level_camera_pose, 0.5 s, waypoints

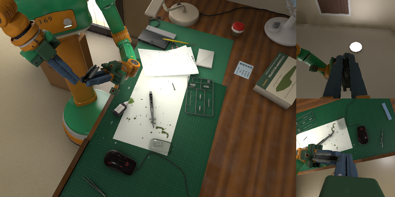R -190 533 389, 47 87 -12, -60 22 -77, 1. L -166 585 419, -53 -54 -66, 79 -2 -61, 12. Camera 898, 2 85 53, 100 -2 0
R453633347547587488440522423001 L459646355447446434579498439012

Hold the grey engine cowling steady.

R453633347547587488440522423004 L459646355447446434579498439009
